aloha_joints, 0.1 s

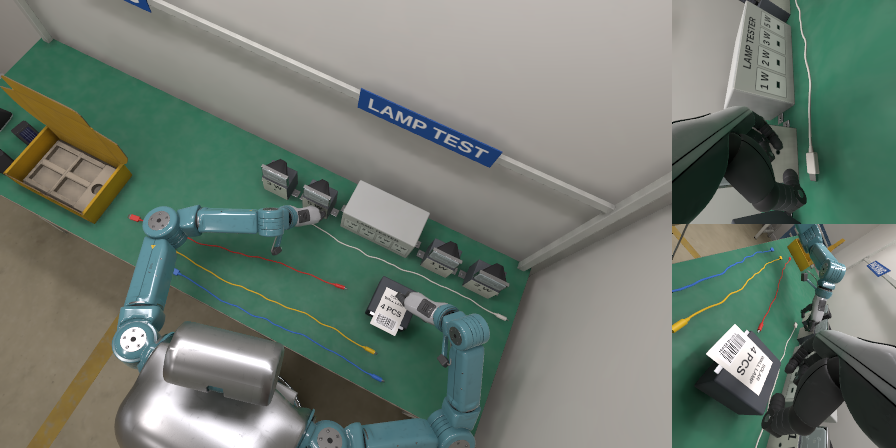R joints 83 60 -27 103 102 -94 -47, 551 -308 153, 27 -5 -96, 14 99 -1, 20, tips 17 23 106, 17 71 108, 6 44 74. L joints 102 30 -77 99 51 -70 11, 675 91 44, 33 28 -90, -64 77 0, 19, tips 17 -23 106, 17 -71 107, 6 -43 74. Torso joints 88. Base. Camera 238 -148 1289, 34 11 -93, 45 -89 6
[1.776, 0.526, -1.335, 1.726, 0.882, -1.221, 0.195, 0.20, 0.017, -0.023, 0.106, 0.017, -0.071, 0.107, 0.006, -0.043, 0.074, 1.455, 1.054, -0.467, 1.803, 1.772, -1.648, -0.829, 0.21, 0.017, 0.023, 0.106, 0.017, 0.071, 0.108, 0.006, 0.044, 0.074, 0.088, 0.000, 0.000, 0.000]

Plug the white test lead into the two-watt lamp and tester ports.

[1.773, 0.525, -1.334, 1.724, 0.878, -1.216, 0.196, 0.20, 0.017, -0.023, 0.106, 0.016, -0.071, 0.107, 0.006, -0.043, 0.074, 1.442, 1.103, -0.458, 1.760, 1.686, -1.607, -0.794, 0.22, 0.017, 0.022, 0.107, 0.017, 0.072, 0.108, 0.006, 0.044, 0.074, 0.088, 0.000, 0.000, 0.000]
